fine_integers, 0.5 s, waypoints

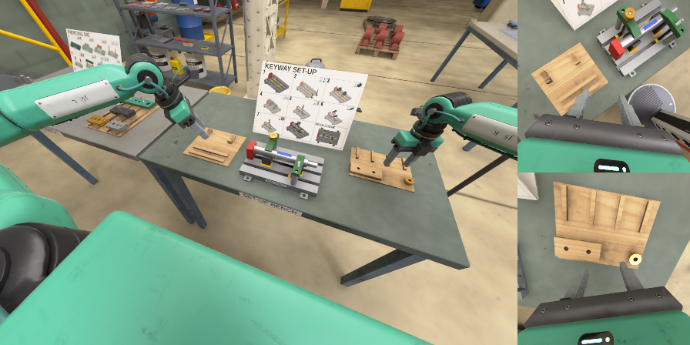R 692 -270 96, 0 0 -100, 33 -94 0, 60. L 509 375 191, 30 -30 -90, -71 -71 0, 55. Base. Camera 126 28 562, 59 23 -78, 36 -93 0
69217,-27028,9620,-30977,-5211,29,5993,50867,37454,19111,26938,-11132,6057,5478,0,0,0

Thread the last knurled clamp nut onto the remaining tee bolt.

69935,-35268,7827,-29354,-11231,7,5993,50874,37410,19107,26939,-11133,6053,5478,-4,4,0
